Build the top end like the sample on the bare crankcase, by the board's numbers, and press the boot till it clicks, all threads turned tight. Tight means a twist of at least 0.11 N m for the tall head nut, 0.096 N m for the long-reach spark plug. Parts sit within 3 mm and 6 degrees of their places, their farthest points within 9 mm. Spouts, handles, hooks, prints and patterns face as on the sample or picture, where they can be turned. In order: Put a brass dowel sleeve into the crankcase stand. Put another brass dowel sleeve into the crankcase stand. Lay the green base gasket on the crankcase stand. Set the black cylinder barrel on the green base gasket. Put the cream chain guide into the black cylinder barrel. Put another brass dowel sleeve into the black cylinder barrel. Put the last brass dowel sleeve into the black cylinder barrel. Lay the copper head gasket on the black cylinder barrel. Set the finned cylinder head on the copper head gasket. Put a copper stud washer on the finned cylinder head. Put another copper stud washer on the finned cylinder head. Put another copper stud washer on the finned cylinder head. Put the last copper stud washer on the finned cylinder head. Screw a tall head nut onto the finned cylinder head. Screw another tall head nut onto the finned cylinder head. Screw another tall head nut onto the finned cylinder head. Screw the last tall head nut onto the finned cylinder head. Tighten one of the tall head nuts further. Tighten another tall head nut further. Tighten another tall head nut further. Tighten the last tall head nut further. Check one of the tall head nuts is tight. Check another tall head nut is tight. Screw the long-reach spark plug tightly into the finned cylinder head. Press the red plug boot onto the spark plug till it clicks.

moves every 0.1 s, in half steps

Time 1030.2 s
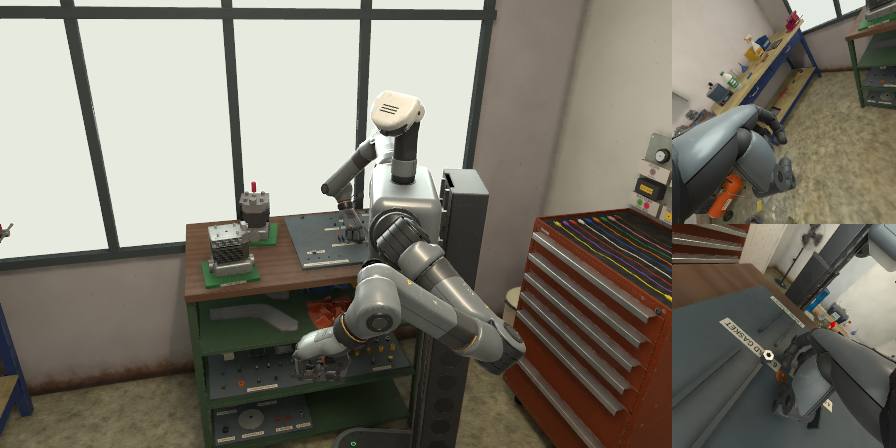C525 R522737709500600500536500407011t517527607i526566608m506544575r487540567e546622688 L496668435500600500597500475010t518472607i526435609m506456575r487460567e587667460

R501506498500502500500t500505500i500496500
R501508498
Ri500496501
R502508501i500496501
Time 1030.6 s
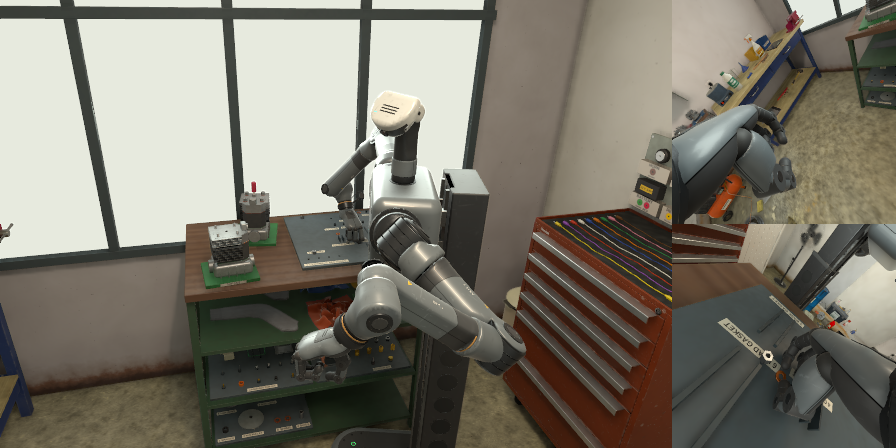C525 R522737708500600500535500406005t517531607i525562608m506544575r487540567e546622688 L496668435500600500597500475010t518472607i526435609m506456575r487460567e587667460

Ri500496501
Rt500501501i500496501
Rt500502501i500496501
Rt500499500i500499500m500500499
Rt500501499i500498499m500500497r500500498
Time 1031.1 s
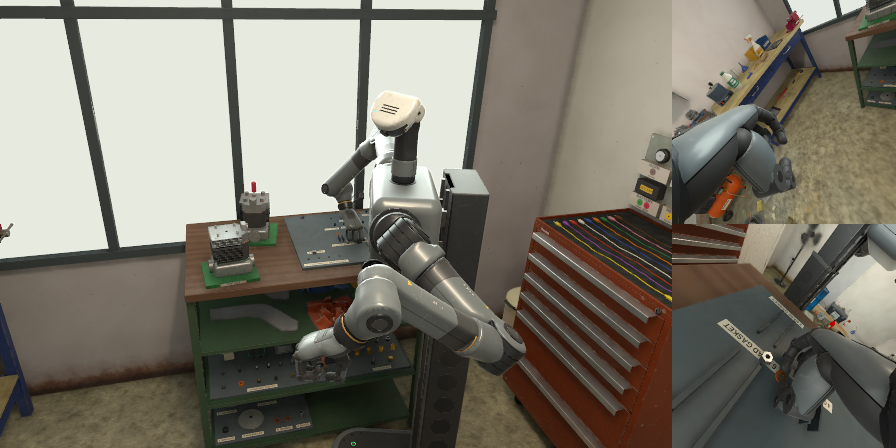C525 R522737708500600500535500406003t517532607i525559609m506544575r487540567e546622688 L496668435500600500597500475010t518472607i526435609m506456575r487460567e587667460

R499510504t500502499i500498498r500500497
R499506504t501503499i500497499m500500497
R499504502m500500497r500500497
R499498502t500503500m500500497r500500497
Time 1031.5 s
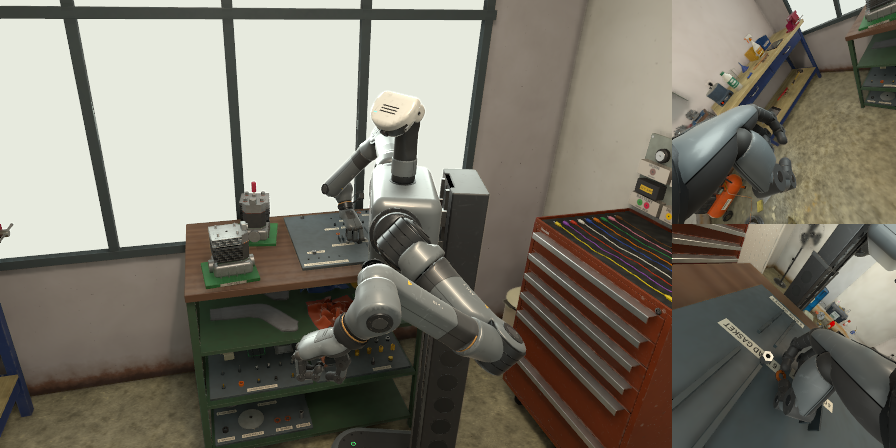C525 R522737708500600500535500406003t518532606i525559608m506544571r487540563e546622688 L496668435500600500597500475010t518472607i526435609m506456575r487460567e587667460

R499492502
R496478499500502500500i500496499m500500497r500500497
R487464494
R464446481500504500500
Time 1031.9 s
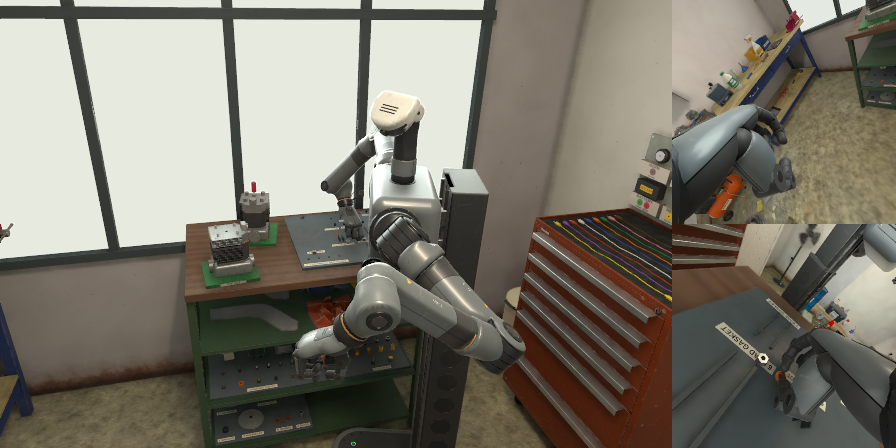C525 R521733708500600500534500406003t517532608i525558609m506544568r487540560e545618687 L496668435500600500597500475010t518472607i526435609m506456575r487460567e587667459

R440434471500506500500t501504498i500496498m500501498r500501499
R418432461500508500500
R406436455498510499500
R400442453498512499500m500500499r500501499
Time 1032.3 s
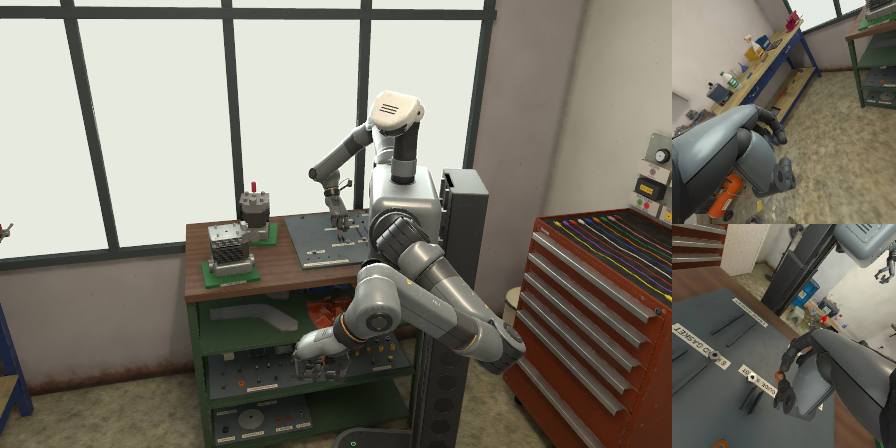C525 R505719700500600500529500404003t517532607i525558609m506545566r487541559e542609684 L496668435500600500597500475010t518472607i526435609m506456575r487460567e587667460

R396448452500512500500
R394452451500512500500
R394454451500512500500
R393456448499512502500
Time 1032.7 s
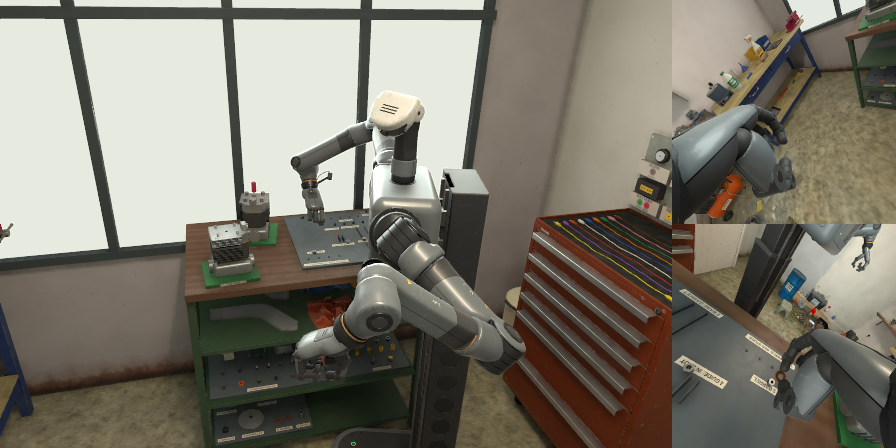C525 R483707689501600500520500402003t517532607i525558609m506545565r487542558e542613686 L496668435500600500597500475010t518472607i526435609m506456575r487460567e587667460

R395460449499512502500
R392460450499512502500
R390462450500512500500
R390462450500512500500
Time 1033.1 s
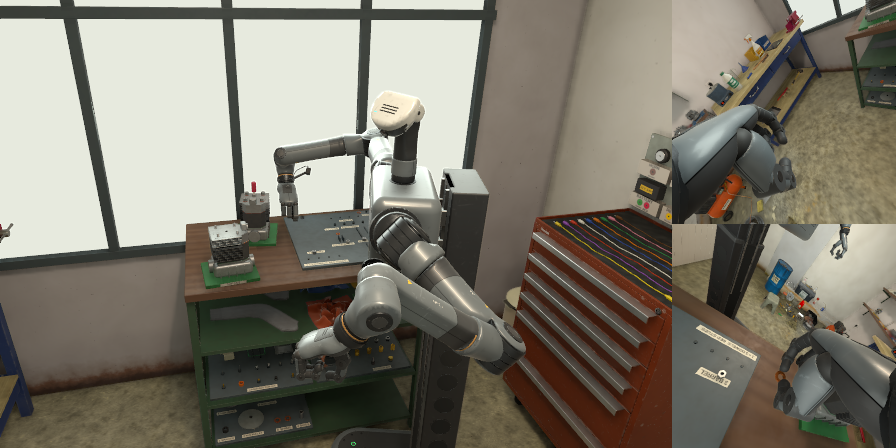C525 R463699680500600500513500401003t517532607i525558609m506545565r487542558e536630689 L496668435500600500597500475010t518472607i526435609m506456575r487460567e587667459

R391464448499512502500
R391468448501512503500
R390470445501512503500
R389474447500512500500
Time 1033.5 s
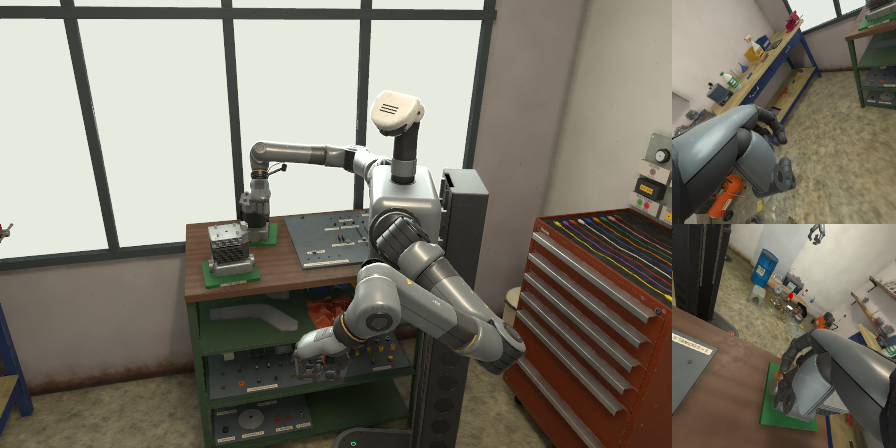C525 R436691667501600500504500400003t517532607i525558609m506545565r487542558e518643685 L496668435500600500597500475010t518472607i526435609m506456575r487460567e587667460

R391482448500512500500
R404496454501508503500
R420510462501506503500
R451520477
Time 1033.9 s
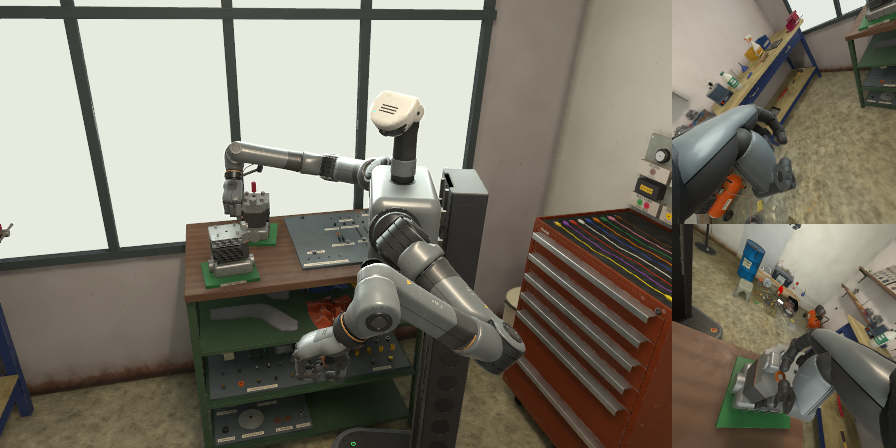C525 R415689656501600500497500400003t517532607i525558609m506545565r487542558e499647674 L496668435500600500597500475010t518472607i526435609m506456575r487460567e587667460

R479522493
R495516502
R501508503
R502504501
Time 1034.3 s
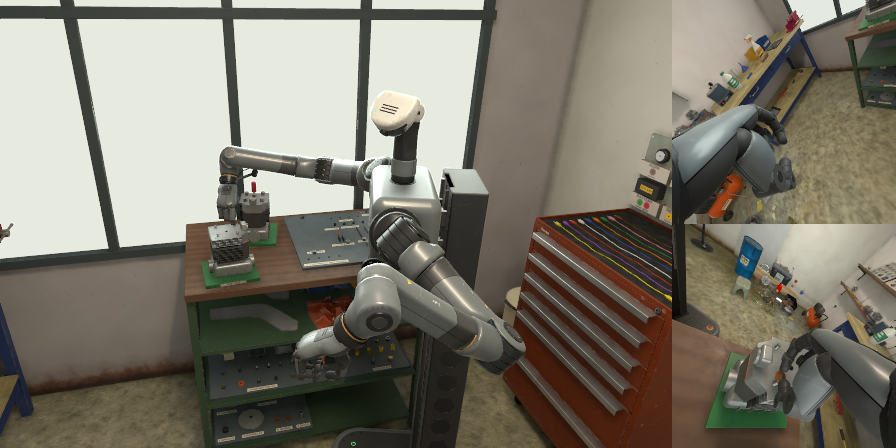C525 R412692655501600500497500400003t517532607i525558609m506545565r487542558e496648672 L496668435500600500597500475010t518472607i526435609m506456575r487460567e587667460

R500502500
hold
hold
R499500502499500502500
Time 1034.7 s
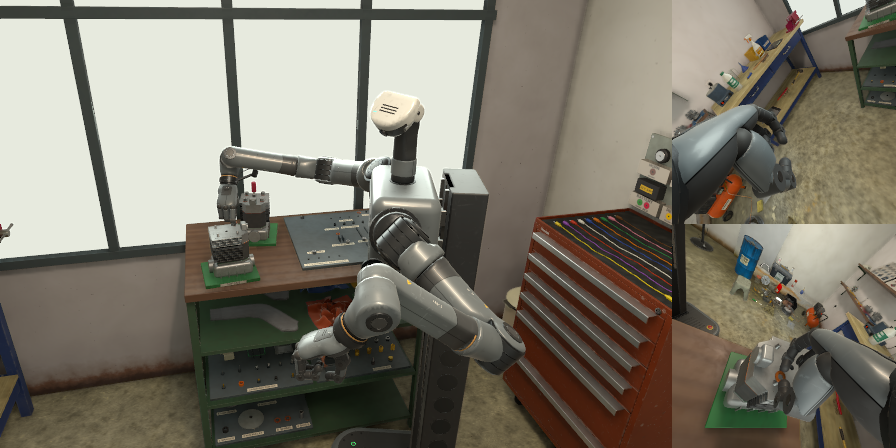C525 R412692655500600500497500400003t517532607i525558609m506545565r487542558e496648672 L496668435500600500597500475010t518472607i526435609m506456575r487460567e587667460

R499500504495500509500
R498502506491500514500
R500506506492500510500e513500511
R499508504
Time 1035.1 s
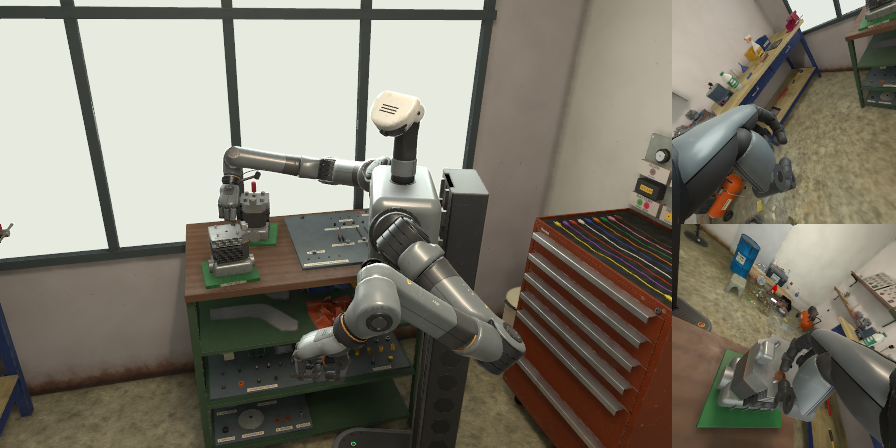C525 R411693656494600495497495400003t517532607i525558609m506545565r487542558e499649673 L496668435500600500597500475010t518472607i526435609m506456575r487460567e587667459

R498510499
R499512497
R500512500
R500510500
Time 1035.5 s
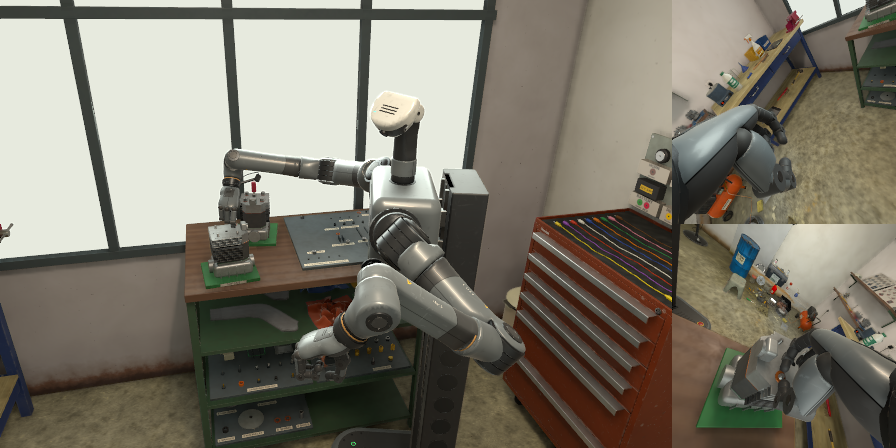C525 R411695656493600495497495400003t517531607i525558609m506545565r487542558e499649673 L496668435500600500597500475010t518472607i526435609m506456575r487460567e587667459

hold
R500502500
hold
hold
hold
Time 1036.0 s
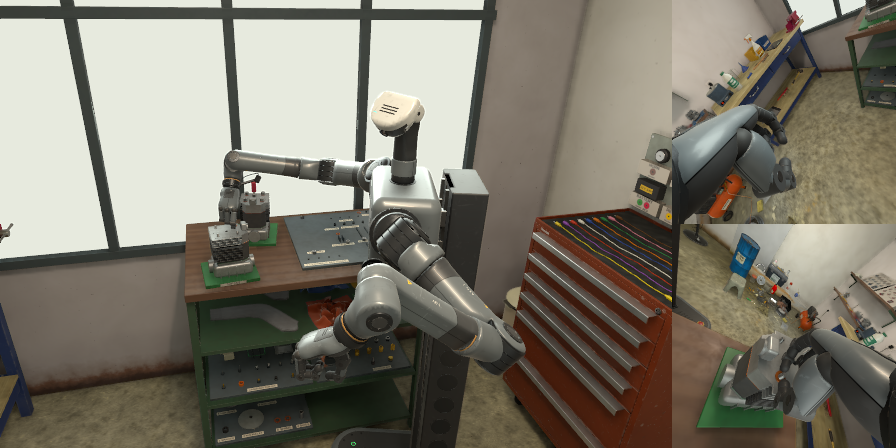C525 R411696656493600495497495400003t517531607i525558609m506545565r487542558e499650673 L496668435500600500597500475010t518472607i526435609m506456575r487460567e587667459

Re500518494
Re498534487
Re497536484
Rt501503499i500497499e497530484
